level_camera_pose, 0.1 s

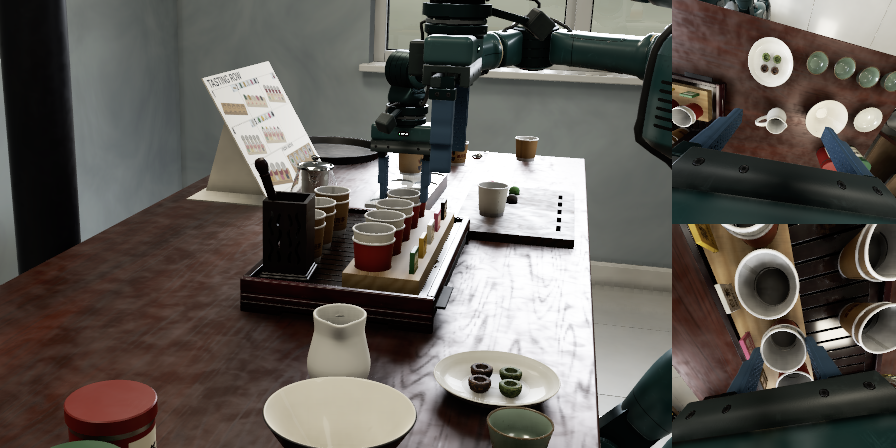R 123 354 1441, 1 100 0, -97 0 25, 58. L 124 175 911, 0 100 0, -26 0 -97, 110. Base. Camera 476, 1 27 96, 100 -2 0
R531588610501600500403500525058 L531544478500600500474500403110 B500500500

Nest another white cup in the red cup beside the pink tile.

R531588610500600500403500526057
